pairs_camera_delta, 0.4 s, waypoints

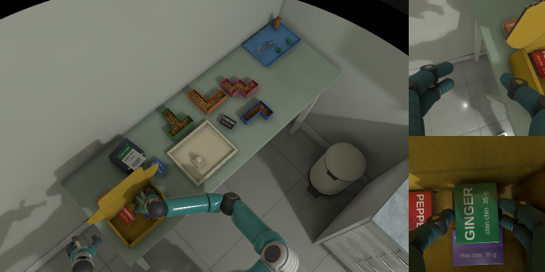R -267 286 1679, -37 3 93, 73 -61 31, 55, tips 0 -37 146, 12 35 147, -12 35 147. L -470 415 1499, -28 -16 95, 91 -35 21, 58, tips 0 39 146, 12 -37 147, -12 -37 147. Base. Camera 1714, 5 -40 -91

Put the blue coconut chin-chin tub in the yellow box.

R: position x=+1 y=-1 z=-5 grip=+4 thumb thumb_x=+0 thumb_y=-2 thumb_z=+0 index index_x=+0 index_y=+2 index_z=+0 middle middle_x=+0 middle_y=+2 middle_z=+0 | L: position x=+0 y=+0 z=+0 grip=+1 thumb thumb_x=+0 thumb_y=-1 thumb_z=+0 index index_x=+0 index_y=+0 index_z=+0 middle middle_x=+0 middle_y=+0 middle_z=+0 | base forward=+0 left=+0 turn_left=+0.0
